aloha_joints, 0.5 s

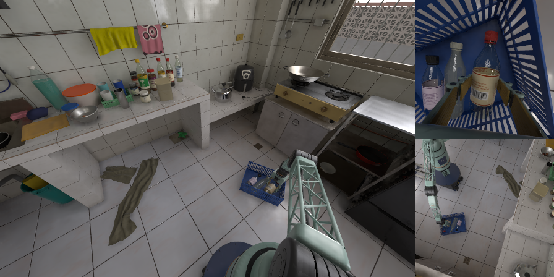R joints 38 108 42 3 36 18, 702 -506 74, -6 9 -99, -85 -52 0, 77. Torso joints 16. Base. Head -4 44. Camera 62 204 1450, 72 -5 -69, -7 -100 0
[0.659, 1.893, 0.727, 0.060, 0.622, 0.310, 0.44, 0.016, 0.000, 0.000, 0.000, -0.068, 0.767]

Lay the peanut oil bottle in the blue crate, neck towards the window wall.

[0.659, 1.902, 0.721, 0.061, 0.607, 0.309, 0.41, 0.016, 0.000, 0.000, 0.000, -0.068, 0.767]
